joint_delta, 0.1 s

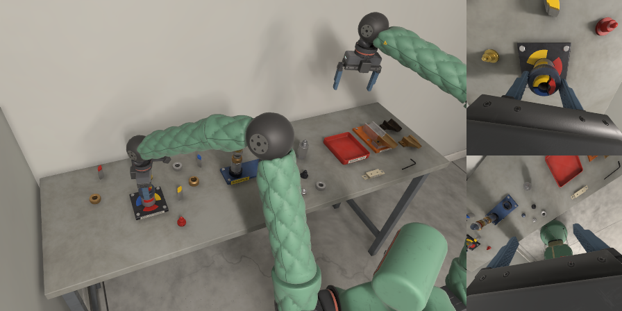R joints 154 9 -127 69 -26 100 -136, 696 30 457, 0 0 -100, 0 -100 0, 110. L joints 157 10 127 102 15 56 -143, 525 749 84, 0 0 -100, -99 -14 0, 60. Torso joints 401. Base. Camera -327 516 1078, 72 -7 -69, -3 -100 7

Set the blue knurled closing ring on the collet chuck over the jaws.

R500501500501500500500500 L546535537499420490342490 B500500500
